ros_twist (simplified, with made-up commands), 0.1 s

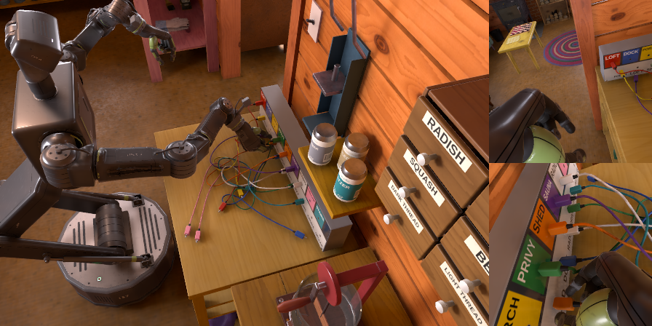R 691 -100 56, 82 12 -56, -9 -94 -34, 13, tips 15 27 125, 15 66 126, 6 44 74, -10 40 66, -21 39 59. L 391 217 253, 9 -37 -93, -97 -24 0, 12, tips 15 -27 124, 15 -66 125, 6 -43 74, -10 -40 66, -21 -40 59. Base. Camera 321 -982 1125, 18 59 -78, 96 -28 1

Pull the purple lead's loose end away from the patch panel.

right_twist: {linear: {x: -0.032, y: 0.000, z: 0.017}, angular: {x: 0.00, y: 0.00, z: 0.00}}
right_gripper: {position: 0.012}
right_thumb: {thumb_x: 0.000, thumb_y: 0.000, thumb_z: 0.000}
right_index: {index_x: 0.000, index_y: 0.000, index_z: 0.000}
right_middle: {middle_x: 0.000, middle_y: 0.000, middle_z: 0.000}
right_ring: {ring_x: 0.000, ring_y: 0.000, ring_z: 0.000}
right_little: {little_x: 0.000, little_y: 0.000, little_z: 0.000}
left_twist: {linear: {x: 0.000, y: 0.000, z: 0.000}, angular: {x: 0.00, y: 0.00, z: 0.00}}
left_gripper: {position: 0.012}
left_thumb: {thumb_x: 0.000, thumb_y: 0.000, thumb_z: 0.000}
left_index: {index_x: 0.000, index_y: 0.000, index_z: 0.000}
left_middle: {middle_x: 0.000, middle_y: 0.000, middle_z: 0.000}
left_ring: {ring_x: 0.000, ring_y: 0.000, ring_z: 0.000}
left_little: {little_x: 0.000, little_y: 0.000, little_z: 0.000}
cmd_vel: {linear: {x: 0.000, y: 0.000}, angular: {z: 0.00}}
